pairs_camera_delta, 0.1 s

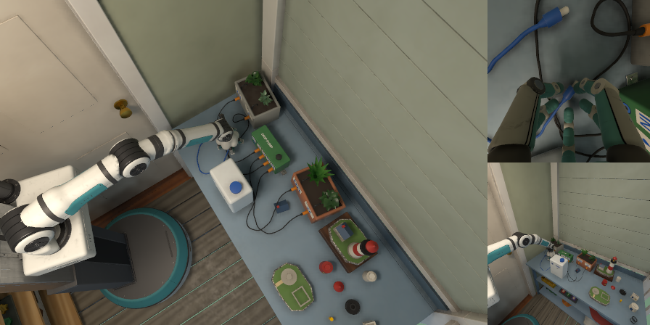R -61 -93 1555, 11 15 98, 76 62 -18, 38, tips 0 -27 147, 25 -8 146, 16 22 146, -16 22 146, -25 -8 147. Base. Camera 1474, -4 -32 -95

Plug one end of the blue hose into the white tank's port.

position x=+1 y=+3 z=+8 rotation rx=+0.1 ry=+0.0 rz=+0.0 grip=-4 thumb thumb_x=+0 thumb_y=+2 thumb_z=-1 index index_x=-2 index_y=+1 index_z=-1 middle middle_x=-2 middle_y=-2 middle_z=-1 ring ring_x=+2 ring_y=-2 ring_z=+0 little little_x=+4 little_y=+1 little_z=-2 | base forward=+0 left=+0 turn_left=+0.0
